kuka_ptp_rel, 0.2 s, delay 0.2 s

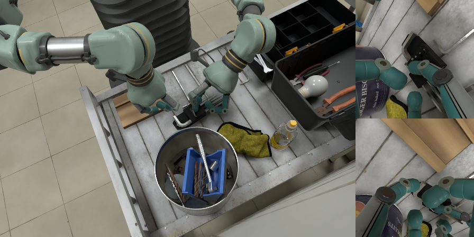R joints 84 28 -90 91 -128 105 108, 527 -127 75, 0 0 -100, -21 98 1, 9, tips 0 0 146, 16 9 109, -16 10 108. L joints 43 13 -34 82 -137 92 169, 560 -24 35, 9 -75 -66, -92 18 -34, 10, tips 0 -1 145, 16 -10 108, -16 -9 108. Torso joints 207. Base. Camera 858 -147 643, -43 9 -90, 44 89 -12

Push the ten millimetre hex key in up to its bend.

R: PTP_REL {A1 0.03, A2 0.03, A3 0.01, A4 0.17, A5 -0.03, A6 0.03, A7 0.12}
R: GRIP(9.2)
L: PTP_REL {A1 1.15, A2 0.57, A3 0.04, A4 1.34, A5 0.10, A6 1.40, A7 1.08}
L: GRIP(31.0)
